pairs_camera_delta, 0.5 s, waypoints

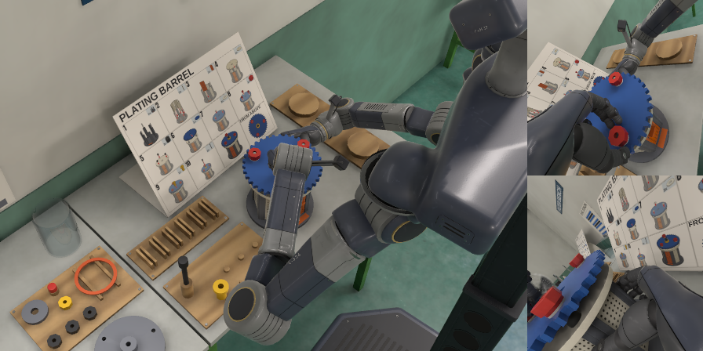R 56 -25 1609, -25 84 -49, -97 -21 14, 86, tips 15 -8 124, 21 94 126, 4 94 126, -13 93 122, -28 91 108. L 64 13 1459, -1 62 78, 3 78 -62, 34, tips 15 -22 125, 23 -71 125, 7 -72 125, -10 -40 66, -21 -39 59. Base. Camera 1331, 2 -62 -78

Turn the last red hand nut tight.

R: position x=+0 y=+0 z=+0 rotation rx=-0.1 ry=+0.0 rz=-0.2 grip=-15 thumb thumb_x=+2 thumb_y=+29 thumb_z=+3 index index_x=+0 index_y=-18 index_z=+1 middle middle_x=+0 middle_y=-7 middle_z=-1 ring ring_x=+0 ring_y=-4 ring_z=+0 little little_x=+0 little_y=+0 little_z=+1 | L: position x=-2 y=-1 z=+1 rotation rx=+0.9 ry=-37.8 rz=-46.8 grip=-1 thumb thumb_x=+0 thumb_y=+0 thumb_z=+0 middle middle_x=-1 middle_y=+1 middle_z=+0 ring ring_x=+0 ring_y=+0 ring_z=-1 little little_x=+0 little_y=+0 little_z=+0 | base forward=+0 left=+0 turn_left=+0.0
